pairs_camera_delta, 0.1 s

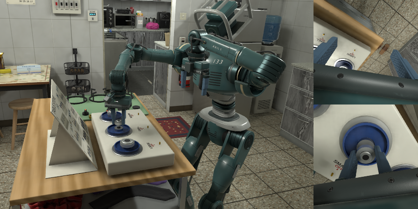R -172 78 1250, -3 93 36, -98 -10 16, 34. L 152 -67 1153, -4 94 35, 62 30 -73, 110. Base. Camera 632, 4 -94 -35

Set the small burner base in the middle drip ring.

R: position x=+0 y=+4 z=+2 rotation rx=+0.1 ry=+0.0 rz=+0.0 grip=-8 | L: position x=+0 y=+0 z=+0 | base forward=+0 left=+0 turn_left=+0.0
